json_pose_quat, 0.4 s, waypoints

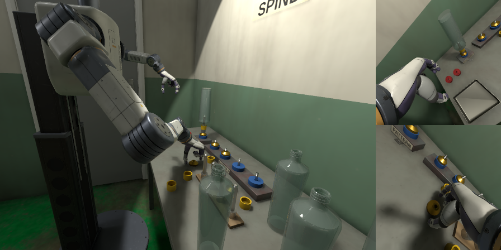R 463 -1 746, 2 1 -100, 93 37 2, 48, tips 15 3 124, 15 88 124, 6 44 74, -10 40 66, -21 39 60. L 360 420 1032, 0 0 -100, -100 0 0, 70, tips 15 -4 124, 23 -89 125, 7 -90 125, -10 -40 66, -21 -39 59. Base. Camera 304 -748 1166, 15 94 -30, 99 -15 4
{"right": {"position": [0.463, -0.001, 0.746], "rotation": [0.005, 0.563, 0.827, 0.011], "gripper": 0.048, "thumb": [0.015, 0.003, 0.124], "index": [0.015, 0.088, 0.124], "middle": [0.006, 0.044, 0.074], "ring": [-0.010, 0.040, 0.066], "little": [-0.021, 0.039, 0.060]}, "left": {"position": [0.360, 0.420, 1.032], "rotation": [0.000, 0.707, -0.707, 0.001], "gripper": 0.070, "thumb": [0.015, -0.004, 0.124], "index": [0.023, -0.089, 0.125], "middle": [0.007, -0.090, 0.125], "ring": [-0.010, -0.040, 0.066], "little": [-0.021, -0.039, 0.059]}, "base": [0.000, 0.000, 0.000]}

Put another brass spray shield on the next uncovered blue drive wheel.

{"right": {"position": [0.463, -0.002, 0.720], "rotation": [0.006, 0.562, 0.827, 0.008], "gripper": 0.037, "thumb": [0.015, 0.012, 0.111], "index": [0.015, 0.081, 0.111], "ring": [-0.010, 0.040, 0.065], "little": [-0.022, 0.039, 0.059]}, "left": {"gripper": 0.071, "thumb": [0.015, -0.004, 0.125], "middle": [0.007, -0.090, 0.126]}}
